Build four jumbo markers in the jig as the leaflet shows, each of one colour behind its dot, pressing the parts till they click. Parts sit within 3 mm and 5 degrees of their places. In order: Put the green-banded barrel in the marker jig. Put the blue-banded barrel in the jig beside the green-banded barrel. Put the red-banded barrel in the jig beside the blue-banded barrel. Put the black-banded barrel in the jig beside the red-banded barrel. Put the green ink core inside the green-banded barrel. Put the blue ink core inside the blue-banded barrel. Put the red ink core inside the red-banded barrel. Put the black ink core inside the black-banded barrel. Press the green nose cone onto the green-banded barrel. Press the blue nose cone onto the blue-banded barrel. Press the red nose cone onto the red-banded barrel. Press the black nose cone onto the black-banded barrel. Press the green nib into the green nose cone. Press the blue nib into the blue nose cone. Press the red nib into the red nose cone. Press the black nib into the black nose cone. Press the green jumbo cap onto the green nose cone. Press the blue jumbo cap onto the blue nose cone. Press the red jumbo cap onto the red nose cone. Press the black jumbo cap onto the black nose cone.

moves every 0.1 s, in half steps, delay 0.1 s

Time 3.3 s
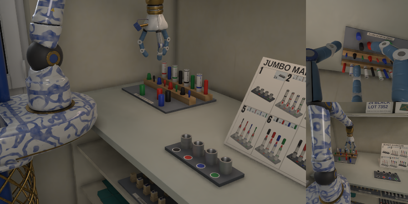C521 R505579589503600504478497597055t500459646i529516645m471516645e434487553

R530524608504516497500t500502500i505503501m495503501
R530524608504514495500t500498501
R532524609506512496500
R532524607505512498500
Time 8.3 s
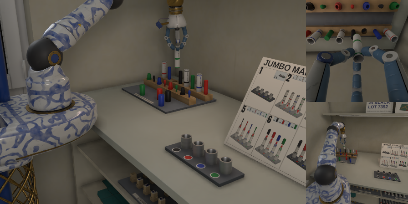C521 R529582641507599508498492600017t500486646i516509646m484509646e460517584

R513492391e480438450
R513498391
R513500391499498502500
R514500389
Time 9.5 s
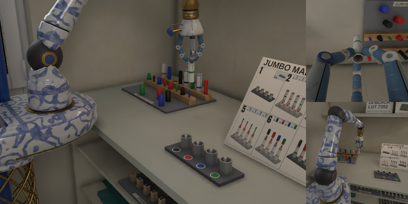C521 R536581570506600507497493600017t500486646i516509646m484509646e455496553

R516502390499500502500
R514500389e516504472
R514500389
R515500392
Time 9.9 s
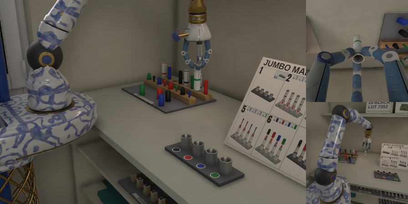C521 R538581549505600507497493600017t500486646i516509646m484509646e457496547

R516502390497500501500
R514502389
R514500389
R514500389
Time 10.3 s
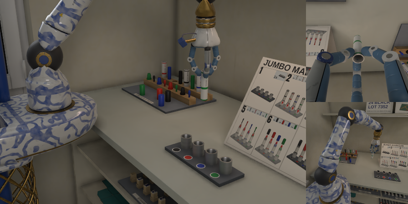C521 R541582523504600506497494600017t500486646i516509646m484509646e463499537

R514500389
R514502389
R514502389
R516500390
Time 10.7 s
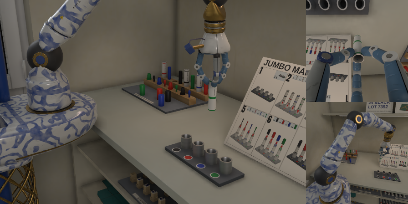C521 R544582499504600506497494600017t500486646i516509646m484509646e469505527

R513502391
R513506391
R514516393
R512528401
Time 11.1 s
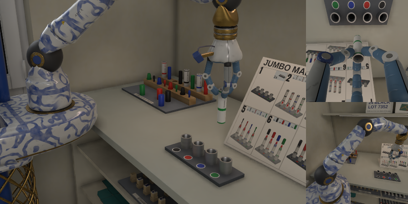C521 R546583475503600506497494600017t500486646i516509646m484509646e476516513

R510538425
R506540456
R502530481
R501514494
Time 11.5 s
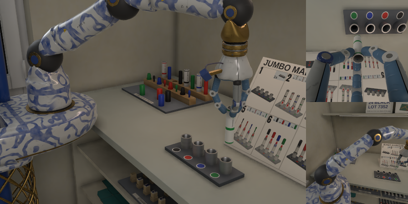C521 R548591462503600506497494600017t500486646i516509646m484509646e479525505

hold
hold
hold
R496506498497500501500
R493512497496500500500
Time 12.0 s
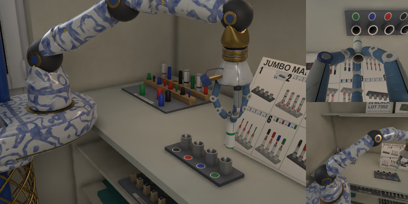C521 R548592461504600505497495600017t500486646i516509646m484509646e479524505

R493516497496500500500
R493516497496500503500
R495518496496500503500e506502510
R495518496e505502512
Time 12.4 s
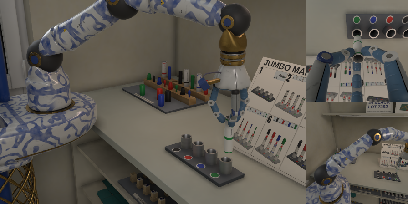C521 R546595460502600502497498600017t500486646i516509646m484509646e479524507

R496516498497500501500e503500508
R498516499
R502518501
R502524501
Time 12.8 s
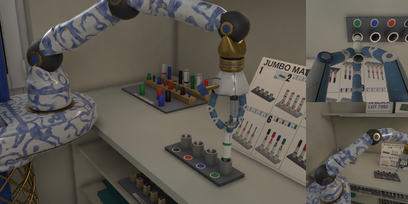C521 R546599460502600501497499600017t500486646i516509646m484509646e480524507

R500532500
R500540500
R500538500
R500526500
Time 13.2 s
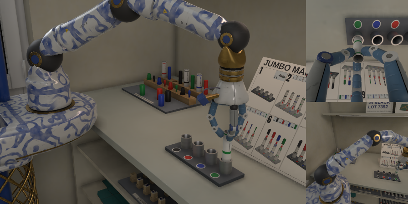C521 R546605460501600501497499600017t500486646i516509646m484509646e481526507

R500512500
hold
hold
Rt500505498i494496497m506496497
R500500500t500500501i499500500m501500500
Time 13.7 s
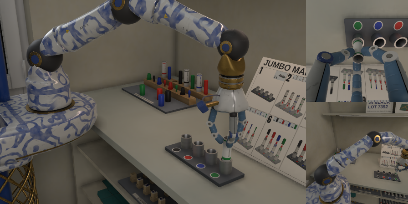C521 R546609460502600501497499600018t500486646i516509646m484509646e481527507

R500498500t500499500i501501500m499500500
R500494500t500499500i501501500m499501500
R500478500t500498499i502501500m498501500
R499458502t500497500i502501500m498501500
R497440514t500489500i507504500m493504500
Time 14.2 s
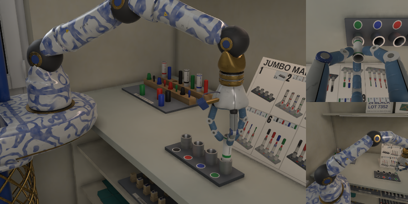C521 R546604460502600501497499600023t500483646i518510646m482510646e480525507

R499432533t500489500i507504500m493504500
R501442563t500491500i505503500
R502458588
R502476606
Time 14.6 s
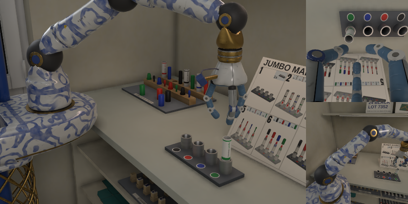C521 R546593469502600501497499600040t500472646i524514646m476514646e478519512

R502490610
R501498612e486472565
R500500614
R500502614
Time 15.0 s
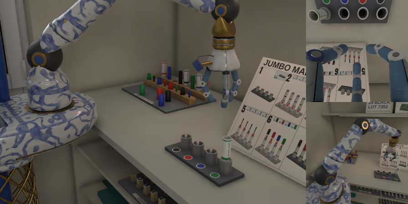C521 R547591496502600501497500600041t500471647i525514646m475514646e473509529

R501502612
R501502612
R501500612
R501502612
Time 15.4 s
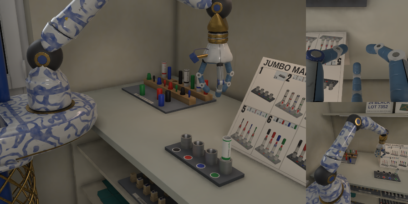C521 R547592517502600501497499600041t500471647i525514646m475514646e471506537

R501502612
R500502614
R499500611e495506551
R499502611
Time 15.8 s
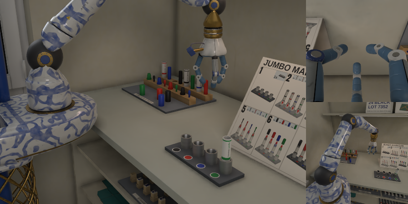C521 R548592544502600501497499600041t500471647i525514646m475514646e469506550

R501502612
R501502612
R501502612502500501500
R501502612
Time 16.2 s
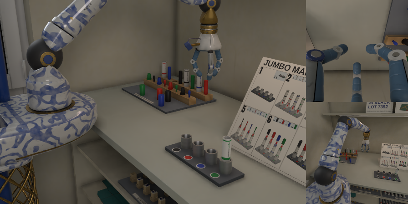C521 R549592565503600501497499600041t500471647i525514646m475514646e468508557

R501502612
R500502614500500500500
R501502612
R502506610
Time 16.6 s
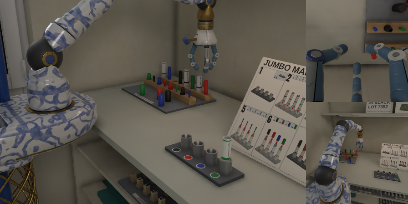C521 R549593589502600501497499600041t500471647i525514646m475514646e470514567

R501512607
R501524603
R502534592
R502538561
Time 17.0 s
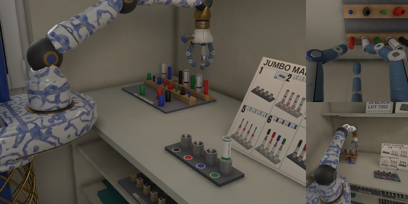C521 R550598614502600500497500600041t500471647i525514646m475514646e475531578

R501536530
R502522510
R501508503
R500500500
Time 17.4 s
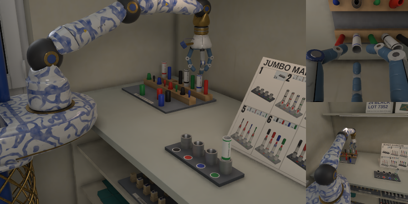C521 R550603618502600501497499600041t500471647i525514646m475514646e477536580

hold
R500502500t500503500i498499500m502499500
R497516496t500505500i496498500m504498500
R495532496t500505500
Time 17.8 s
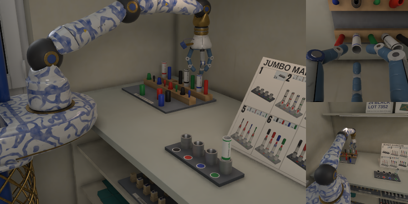C521 R550604618502600501497499600037t500474647i523513646m476513646e476535580

R497534496t500505500i496498500m504498500
R498526499t500505500i496498500m504498500
R500514500t500505500i496498500
R500504500t500505500i496498500m504498500
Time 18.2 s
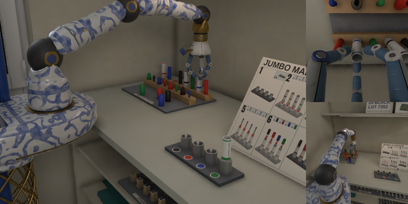C521 R550610618502600501497499600026t500480647i519511646m481511646e476536581

Rt500505500i496498500m504498500
Rt500505500i496498500m504498500
Rt500505500i496498500m504498500
R500496500t500502499i497498499m503498499
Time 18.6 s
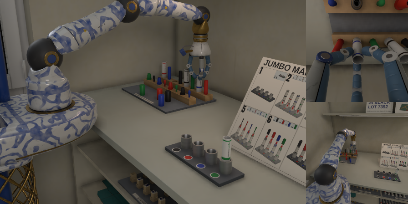C521 R550610618503600501497499600019t500485647i516510647m484510647e476535581

R500478500t500506496i492495495m508495495
R499456497t500510494i487492492m513492492
R500432491
R499416479
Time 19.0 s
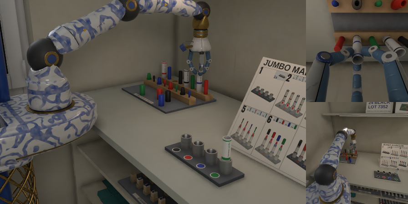C521 R550604617503600501497499600017t500485646i515509646m485509646e476534580

R497420456e488454483
R493434432499500502500
R493456410
R493474395
